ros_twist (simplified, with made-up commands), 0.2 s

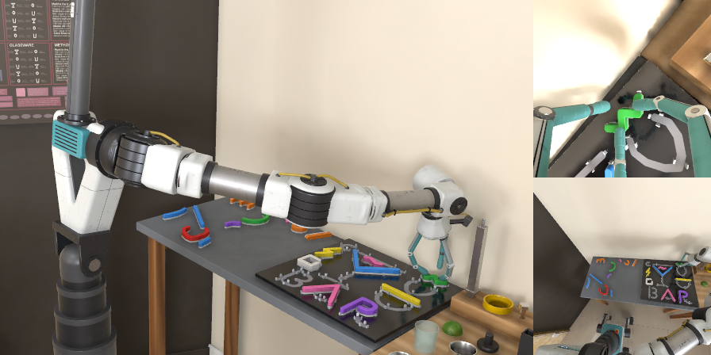R 696 -604 44, 35 6 -94, -92 -15 -35, 37, tips 0 -26 199, 23 10 197, -22 9 197. Base. Camera -765 -1400 833, 67 66 -32, 71 -70 5

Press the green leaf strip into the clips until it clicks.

twist: {linear: {x: 0.000, y: 0.000, z: 0.000}, angular: {x: 0.00, y: 0.00, z: 0.00}}
gripper: {position: 0.043}
thumb: {thumb_x: 0.000, thumb_y: 0.000, thumb_z: 0.000}
index: {index_x: 0.000, index_y: 0.012, index_z: 0.008}
middle: {middle_x: -0.001, middle_y: 0.009, middle_z: 0.005}
cmd_vel: {linear: {x: 0.000, y: 0.000}, angular: {z: 0.00}}
